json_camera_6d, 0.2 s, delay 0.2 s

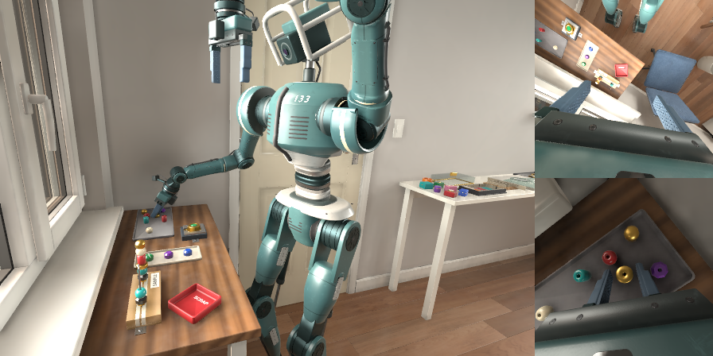R -496 155 1286, -55 80 23, 5 -25 97, 42. L -89 -236 678, -4 96 26, 66 22 -72, 110. Base. Camera 1287, 4 -96 -26
{"right": {"position": [-0.496, 0.155, 1.286], "rotation": [-0.835, -0.542, -0.097, 0.048, -0.248, 0.968], "gripper": 0.042}, "left": {"position": [-0.089, -0.236, 0.678], "rotation": [0.754, -0.141, 0.641, 0.656, 0.223, -0.722], "gripper": 0.110}, "base": [0.000, 0.000, 0.000]}

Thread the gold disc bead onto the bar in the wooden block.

{"right": {"position": [-0.495, 0.157, 1.286], "rotation": [-0.835, -0.542, -0.098, 0.047, -0.247, 0.968], "gripper": 0.042}, "left": {"position": [-0.089, -0.236, 0.678], "rotation": [0.754, -0.142, 0.641, 0.655, 0.223, -0.722], "gripper": 0.110}, "base": [0.000, 0.000, 0.000]}
